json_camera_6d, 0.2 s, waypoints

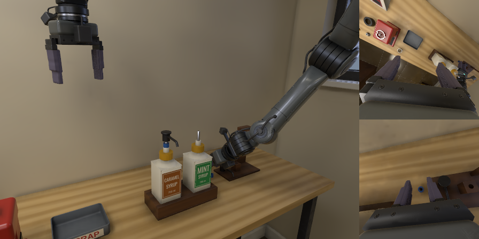R 132 184 938, -38 49 78, 86 -12 50, 40. L -245 -106 563, -2 95 31, 62 -22 75, 94. Base. Camera 485, 2 -96 -27
{"right": {"position": [0.132, 0.184, 0.938], "rotation": [-0.343, -0.862, 0.374, 0.858, -0.125, 0.499], "gripper": 0.040}, "left": {"position": [-0.245, -0.106, 0.563], "rotation": [-0.782, -0.208, 0.588, 0.623, -0.225, 0.749], "gripper": 0.094}, "base": [0.000, 0.000, 0.000]}

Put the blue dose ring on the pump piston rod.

{"right": {"position": [0.132, 0.184, 0.939], "rotation": [-0.344, -0.861, 0.374, 0.858, -0.125, 0.499], "gripper": 0.040}, "left": {"position": [-0.245, -0.106, 0.563], "rotation": [-0.782, -0.207, 0.588, 0.623, -0.226, 0.749], "gripper": 0.094}, "base": [0.000, 0.000, 0.000]}
